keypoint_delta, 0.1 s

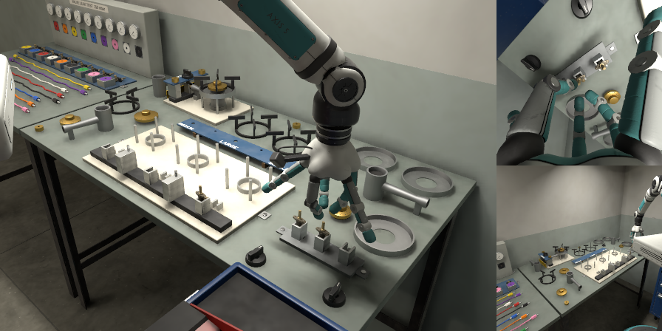R 147 492 669, 0 100 0, 66 0 75, 20, tips 0 -18 147, 113 -37 130, 11 15 147, -11 15 147, -112 -36 130. Base. Camera 589, 0 51 86, 100 0 0

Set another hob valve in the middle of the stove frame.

R501503500496501497502501504t500501499i499500500m500500499r500500499l498499498 B500500500
